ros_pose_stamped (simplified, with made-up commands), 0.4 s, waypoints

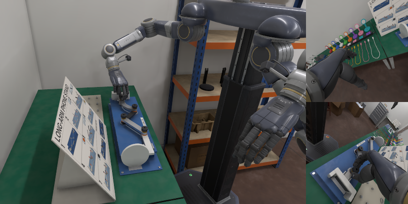R 384 -323 95, -1 0 -100, -9 100 0, 20, tips 15 29 124, 25 63 125, 7 65 125, -10 41 58, -21 40 52. L 337 397 280, 0 0 -100, -100 0 0, 96, tips 15 12 123, 21 -106 124, 4 -106 125, -13 -107 122, -28 -104 102. Base. Camera 781 629 613, -47 -75 -47, -87 50 6
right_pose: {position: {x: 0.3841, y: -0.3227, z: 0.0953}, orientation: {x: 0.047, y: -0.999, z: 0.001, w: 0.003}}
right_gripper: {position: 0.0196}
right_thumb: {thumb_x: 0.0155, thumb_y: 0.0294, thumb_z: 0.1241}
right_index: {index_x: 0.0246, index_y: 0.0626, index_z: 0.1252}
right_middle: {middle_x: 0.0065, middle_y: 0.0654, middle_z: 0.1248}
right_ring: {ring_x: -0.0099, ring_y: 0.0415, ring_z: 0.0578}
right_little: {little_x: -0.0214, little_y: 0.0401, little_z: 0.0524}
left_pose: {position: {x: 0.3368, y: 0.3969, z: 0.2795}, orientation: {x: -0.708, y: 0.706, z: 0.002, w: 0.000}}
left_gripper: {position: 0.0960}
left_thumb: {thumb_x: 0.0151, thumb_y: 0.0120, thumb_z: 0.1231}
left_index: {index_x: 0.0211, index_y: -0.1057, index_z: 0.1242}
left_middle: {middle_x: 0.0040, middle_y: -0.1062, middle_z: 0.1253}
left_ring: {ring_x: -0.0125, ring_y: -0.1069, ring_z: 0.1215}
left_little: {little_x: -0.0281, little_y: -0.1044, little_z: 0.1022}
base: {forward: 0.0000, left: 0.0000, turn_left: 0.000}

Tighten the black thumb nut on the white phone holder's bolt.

right_pose: {position: {x: 0.3858, y: -0.3224, z: 0.0950}, orientation: {x: -0.320, y: -0.948, z: 0.000, w: 0.003}}
right_gripper: {position: 0.0052}
right_thumb: {thumb_x: 0.0174, thumb_y: 0.0453, thumb_z: 0.1191}
right_index: {index_x: 0.0221, index_y: 0.0543, index_z: 0.1227}
right_middle: {middle_x: 0.0061, middle_y: 0.0577, middle_z: 0.1221}
right_ring: {ring_x: -0.0099, ring_y: 0.0421, ring_z: 0.0565}
right_little: {little_x: -0.0216, little_y: 0.0417, little_z: 0.0509}
left_pose: {position: {x: 0.3372, y: 0.3971, z: 0.2794}, orientation: {x: -0.708, y: 0.706, z: 0.002, w: 0.000}}
